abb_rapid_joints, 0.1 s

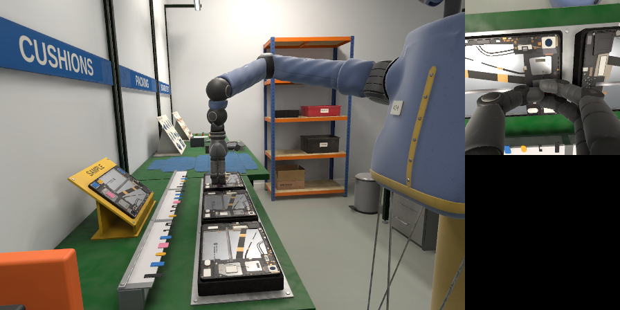R joints 112 54 -120 116 -73 6 67, 669 -347 843, 0 0 -100, 12 99 0, 0, tips 0 -9 157, 15 4 159, -15 5 159. Torso joints 602. Base. Camera 692 769 1163, -7 -98 -18, -100 7 -3
MoveAbsJ [111.7,53.6,-120.2,116.4,-73.3,5.7,67.0], vmax, fine, tool0;
g_MoveTo 0.0;
Set_thumb [0.0,-8.9,157.1];
Set_index [15.2,4.3,159.0];
Set_middle [-15.2,4.5,159.0];
Set_torso [601.7];
Set_base [0.0,0.0,0.0];

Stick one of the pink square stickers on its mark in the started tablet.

MoveAbsJ [111.4,52.9,-119.8,116.5,-73.3,5.7,67.8], vmax, fine, tool0;
Set_thumb [0.0,-6.9,156.0];
Set_index [15.2,3.1,158.8];
Set_middle [-15.2,2.3,158.3];
